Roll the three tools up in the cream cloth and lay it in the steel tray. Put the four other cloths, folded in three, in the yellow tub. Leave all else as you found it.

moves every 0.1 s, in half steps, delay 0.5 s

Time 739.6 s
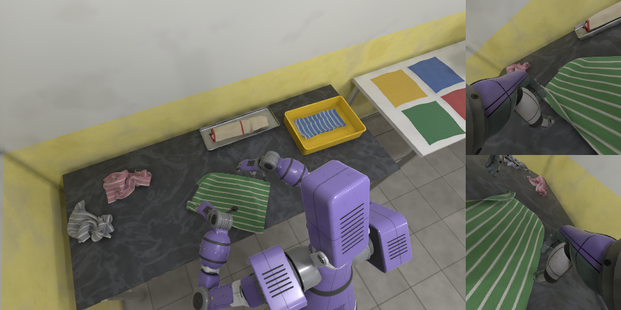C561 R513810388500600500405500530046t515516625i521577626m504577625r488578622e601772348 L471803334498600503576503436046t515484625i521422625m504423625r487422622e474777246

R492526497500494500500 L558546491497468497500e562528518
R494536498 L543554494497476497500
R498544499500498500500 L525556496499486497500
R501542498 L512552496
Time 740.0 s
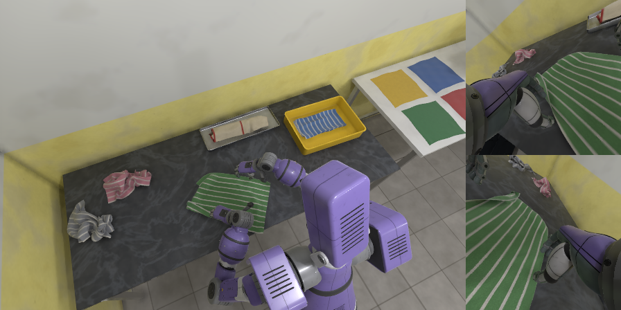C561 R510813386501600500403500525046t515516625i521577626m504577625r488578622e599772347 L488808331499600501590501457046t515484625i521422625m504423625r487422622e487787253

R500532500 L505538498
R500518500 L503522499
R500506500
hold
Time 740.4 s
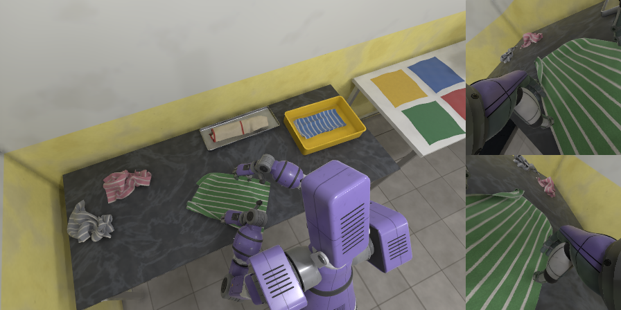C561 R509820386501600500403501522046t515516625i521577626m504577625r488578622e597772346 L497819329501600500597499475046t515484625i521422625m504423625r487422622e498791254

hold
hold
hold
hold
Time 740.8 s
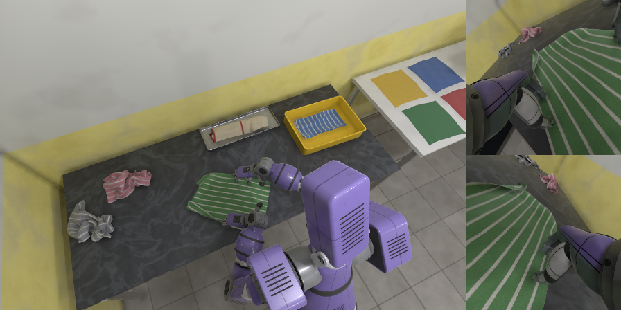C561 R509825386501600500403501522046t515516625i521577626m504577625r488578622e596773345 L498824329501600500597499475046t515484625i521422625m504423625r487422622e499791252

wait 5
R500504500 L500504500
R500510500 L500510500
R500514500 L500514500
R500514500 L500516500
R503516499 L500514500
R503514499t500501500 L502514501
R502512501i500501500 L500512500498500499500
Rm500501500 L500510500m500500501
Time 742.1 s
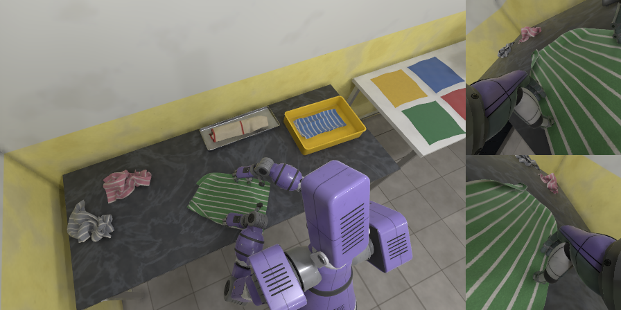C561 R509826386500600500403500522046t515516625i521577626m504577625r488578622e596773345 L498826329501600500597499475046t515484625i521422625m504423625r487422622e499791252

R503510499i500502500
Rt501502500 L500508500
Rm500502501 Li500500501m500499502
hold
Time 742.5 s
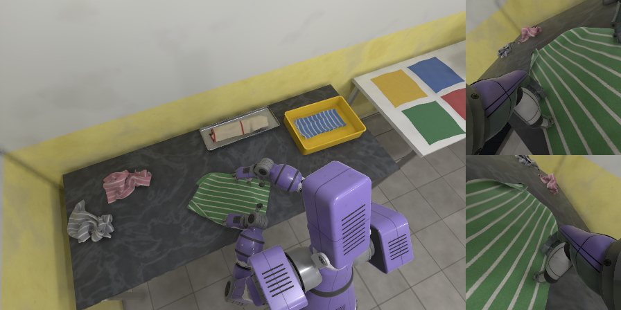C561 R509826386500600501403500522046t515516624i521576625m504577625r488578622e595773345 L498826329501600501597500475046t515484625i521423625m504423624r487422622e499791252

Ri501501500
Rt501505500i500496500m500496500r500495500 Lt500494500i500505500m500505501r500505500
Rt500505500 L503508499i500506500m500505500
Rt500505500i500495500m500495500r500495500 L503508499i500507500m500506500r500505500
R502508501t500505500i500495500m500496500r500495500 L503506499t500495500i500507500m500505500r500505500
Rm500496500r500495500 Lt500495500i500507500m500505500r500505500
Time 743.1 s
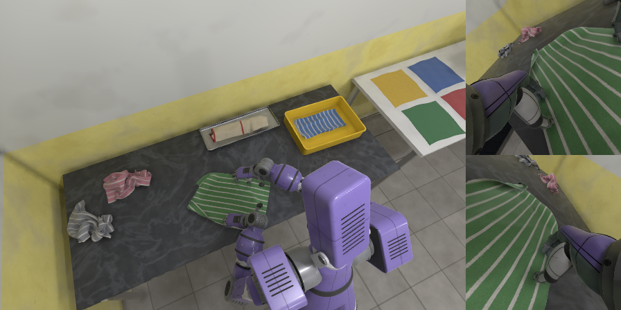C561 R509826386500600501403500522046t515516624i521577625m504577625r488578622e596773345 L498826329500600500597500475046t515484625i521423626m504424625r487422622e499792252

Rt500505500i500496500m500496500r500495500 Lt500495500i500507500m500505500r500505500
Rt500505500i500496500m500496500r500495500 Lt500494500i500507500m500505500r500505500
Rt500505500i500496500m500496500r500495500 Lt500494499i500508499m500505500r500505500
Rt500506500i500496500m500496500r500495500 L500508500t500494500i500508499m500505500r500505500
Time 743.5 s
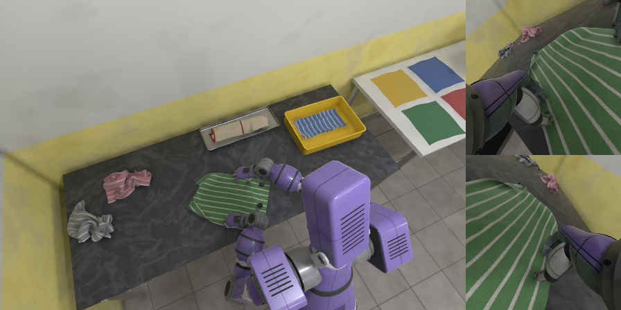C561 R509826386500600500403500522038t515519624i521572625m504572625r488572622e596773345 L498826329500600500597500475034t515479625i521430626m504430625r487429622e499792252

Rt501506499i500496500m500496500r500495500 Lt500495500i500507500m500505500r500505500
Rt501506499i500496500m500496500r500495500 Lt500496500i500505500m500505500r500505500
Rt500506500i500496500m500496500r500495500 Lt500494500i500506500m500505500r500505500
Ri500496500m500496500r500495500 Lt500494499i500507499m500505500r500505500
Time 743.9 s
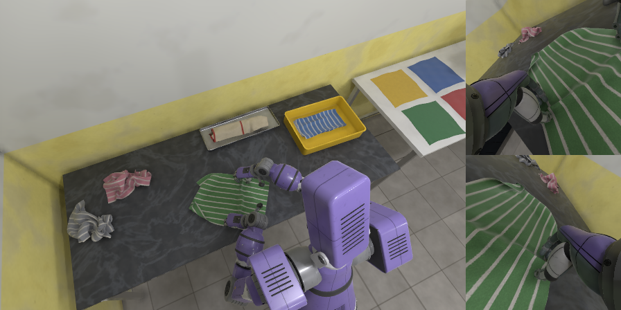C561 R509826386501600500403500522030t514523625i521567625m504567625r488565622e596773345 L498826329500600500597500475020t515472625i521438626m504437625r487435622e499792252

Rt500504500i500496500m500496500r500495500 Lt500493499i500507499m500505500r500505500
Rt500505500i500496500m500495500r500495500 Lt500496499i500507498m500505500r500505500
Rt500505500i500496500m500495500r500495500 L501506498t500497499m500505500r500506500
Rt500505500i500495500m500495500r500495500 Lt500496499i499503499m500501500r500506500
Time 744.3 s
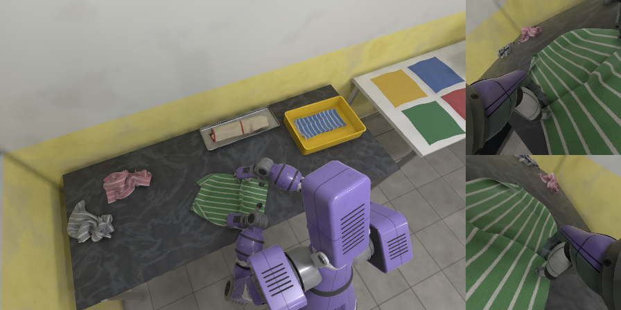C561 R509826386500600500403500522018t515529624i521563625m504562625r488559622e596773345 L497826329501600500597500475010t515468625i521445626m504443625r487441622e499792252

R502510501t500506500i500495500m500495500r500495500 Lt501484495i499508497m500503498r500505500
Rt500507500i500495500m500495500 Lt502473490i498514494m501505496
Rt500502500i500494500m500494500 L500508500t504466485i498519491m501508495
R503510499t500501499i500494499m500494499 Li497518491
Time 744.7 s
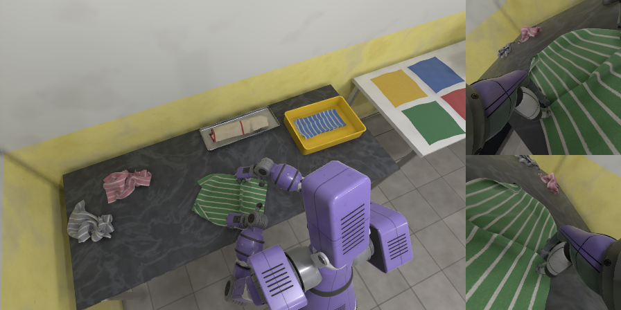C561 R509826386500600500403500522010t515533625i521558625m504557625r488552622e596773345 L498826329501600500597499475005t515468625i522450626m504447626r487448622e499792252

Rt500503499m500497500
R502508501t502518495i499493497m501497498 L500506500
R502510501t504529489i499487494m501494496 Lm500509496
Rt505536483i498483491m501492494
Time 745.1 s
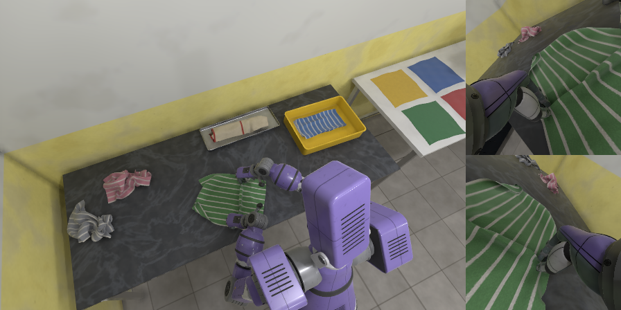C561 R509826386500600500403500522002t515535626i521553626m504551626r488548622e595773345 L498826329501600500597499475002t515466625i521450625m504447625r487453622e499792252

Rt505534484 Lt503468485i497519491
L500506500
Ri496483492m500491495
Rt504531485 L500506500t503467485m501506497
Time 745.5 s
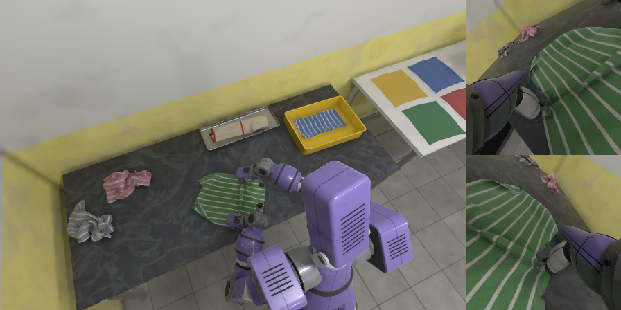C561 R509826386500600500403500522000t514538625i521551626m504550626r488547622e596773345 L498826329501600500597499475000t516464624i521451625m504450624r487453622e500792252

Lt503466485m501507497
L500508500i497519491
R503510499m502492496
Lt503466484i497520490m501508496
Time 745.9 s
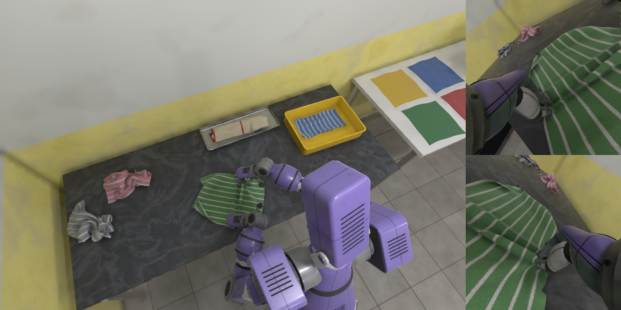C561 R509826386500600500403500522000t515540624i523551625m504550625r488547622e596773345 L498826329501600500597499475000t516465624i522451625m503451624r487453622e500792251

L500506500
hold
hold
hold
hold
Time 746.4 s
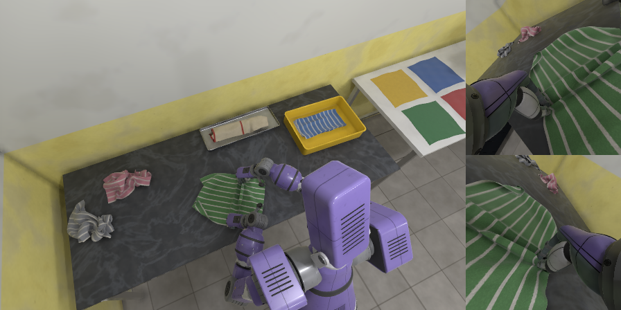C561 R509826386500600500403500522000t515540624i523551626m504550625r488547622e596773345 L498826329501600500597499475000t516465625i521451625m503451624r487453622e500792252

hold
L500508500
hold
L500506500
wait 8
R498494499t503529486i496483492 L496490501499498502500t503467486i498519491m502506497
R493476502500500500500t503528487i496484493 L491472501t503469486i498518491
R488452504501498503500t503527487i496484493m501493496 L486450503501496504500t503470487
R487436506501498504500t503526488i496485493 L485436505500496506500i498518492e515506522
R488426509500500506500 L481424510502498507500t503471488m501506497e536510530
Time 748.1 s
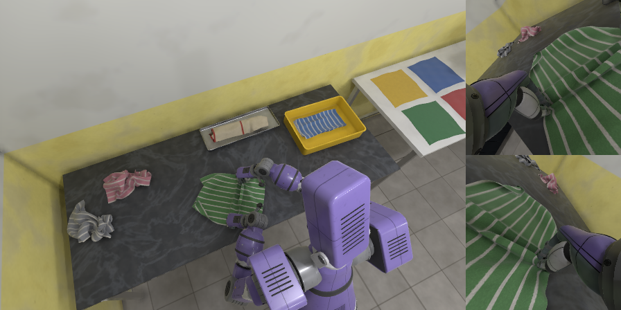C561 R509826386500600500403500522000t515541624i523551626m504550625r488547622e596773345 L498826329501600500597499475000t516465625i521451625m502452624r487453622e500792252

R491420514500502506500i494487494 L480420514502500507500t502472488i498518492e557514535
R491420518502506507500t503524489m500493497 L478420515501504509500t502471488e560512541
R493420521503510510500 L477420517501508509500e549506547
R494422523503512510500i494487494 L473420522503510510500e534500553
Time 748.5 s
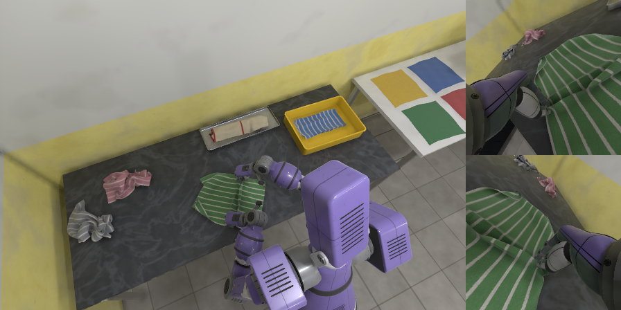C561 R507817387499600501402499521000t516541624i526550625m505550625r488547622e595771347 L495817330498600500597502477000t516464625i521450626m503451624r487453622e500792255

R495424526503510510500 L474424525502510511500e524496557
R494422528503510510500 L475424529502510511500i498516492e518490564
R495422526503512510500i494487494 L474424531503512510500e510486567
R499424521503512510500 L476424532503512510500e505482570
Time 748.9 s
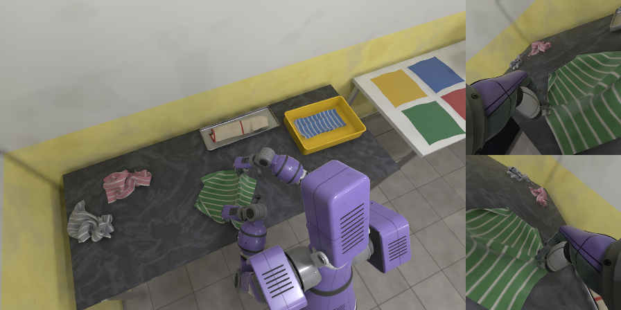C561 R505799390493600502404492525000t516541624i527550625m505550625r488547622e596767351 L490799333493600502596508474000t516465625i521451625m503451624r487453622e511794263

R501426515503512510500e507474522 L480426533502512511500i496517492e499478568
R506424513505516510500e517468525 L482424538504516512500
R513424511505520510500i498485494 L486426540507520511500
R522430510505524510500 L487430542507524511500
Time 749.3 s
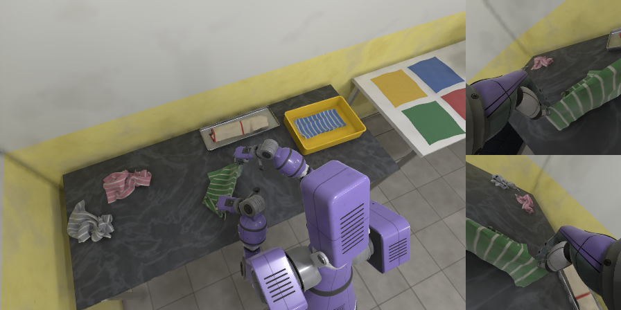C561 R503782396486599506407485533000t515541624i524551626m504550625r488547622e595762354 L484782340486599505593515467000t516464625i523450625m503451624r487453622e515792277

R528428512507526511500 L488428545509526512500
R537432515509526510500i497485493 L492430546509528512500
R542432519509528510500 L495432549509528512500
R546436521509528512500 L496436552509528510500
